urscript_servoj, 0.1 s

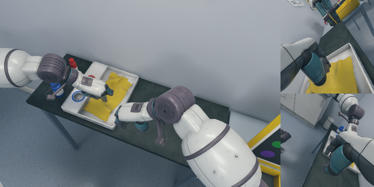R joints 118 60 -70 125 111 -70 -30, 556 -120 133, 1 0 -100, -6 100 0, 37, tips 21 29 153, 30 87 154, 6 87 154. L joints 114 59 -80 126 82 -41 -10, 649 63 66, 25 -18 -95, -26 93 -25, 0, tips 30 -54 100, 26 -59 153, 8 -55 93. Torso joints 274. Base. Camera 314 -240 777, 51 20 -84, 43 -90 4
servoj([2.0602, 1.0436, -1.2204, 2.1831, 1.9447, -1.2277, -0.5205]) # right
rq_move(175) # right
set_thumb([0.021, 0.029, 0.153]) # right
set_index([0.030, 0.087, 0.154]) # right
set_middle([0.006, 0.087, 0.154]) # right
servoj([1.9900, 1.0345, -1.3876, 2.1949, 1.4294, -0.7200, -0.1740]) # left
rq_move(255) # left
set_thumb([0.030, -0.054, 0.100]) # left
set_index([0.026, -0.059, 0.153]) # left
set_middle([0.008, -0.055, 0.093]) # left
set_torso([0.274])
set_base([0.000, 0.000, 0.0000])

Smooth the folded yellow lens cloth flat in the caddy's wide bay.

servoj([2.0612, 1.0438, -1.2193, 2.1827, 1.9463, -1.2283, -0.5208]) # right
rq_move(176) # right
set_thumb([0.021, 0.030, 0.153]) # right
servoj([1.9948, 0.9924, -1.3834, 2.0963, 1.3567, -0.7331, -0.0182]) # left
set_index([0.026, -0.060, 0.153]) # left
set_middle([0.009, -0.054, 0.093]) # left
set_torso([0.273])
set_base([0.000, 0.000, -0.0003])
